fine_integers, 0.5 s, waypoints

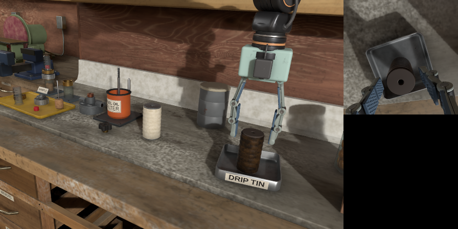R 681 -93 102, 0 0 -100, 55 -83 0, 70. Base. Camera 197 -452 342, 55 76 -35, 82 -57 6
68080,-9285,10191,-30063,-9084,50,6988,0,0,0

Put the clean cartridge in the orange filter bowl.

66256,-4932,15361,-29594,-10512,12,7389,2,-1,0
